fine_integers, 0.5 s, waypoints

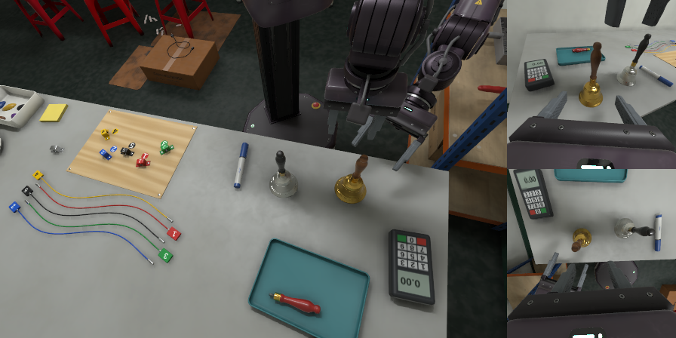R 587 -58 201, 0 0 -100, -52 -85 0, 60. L 596 19 84, 45 -77 -45, -86 -50 0, 91. Camera 837 -256 618, -49 0 -87, 27 95 -15
58691,-5779,20127,30222,-8562,26,6012,59575,1869,8402,19988,-11464,12288,9128

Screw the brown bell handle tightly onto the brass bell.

done
